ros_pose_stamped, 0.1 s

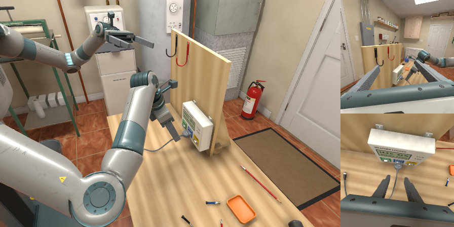R 663 -218 93, 40 0 -92, -1 -100 0, 50. L 636 93 347, 44 -89 -7, -87 -45 20, 128. Camera 423 -739 612, 32 74 -59, 92 -39 1
right_pose: {position: {x: 0.6627, y: -0.2184, z: 0.0930}, orientation: {x: 0.979, y: -0.005, z: 0.203, w: 0.001}}
right_gripper: {position: 0.0504}
left_pose: {position: {x: 0.6356, y: 0.0929, z: 0.3469}, orientation: {x: 0.657, y: -0.321, z: 0.539, w: 0.417}}
left_gripper: {position: 0.1280}

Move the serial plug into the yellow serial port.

right_pose: {position: {x: 0.6662, y: -0.2180, z: 0.0895}, orientation: {x: 0.979, y: -0.005, z: 0.202, w: 0.001}}
left_pose: {position: {x: 0.6357, y: 0.0926, z: 0.3469}, orientation: {x: 0.657, y: -0.322, z: 0.539, w: 0.417}}
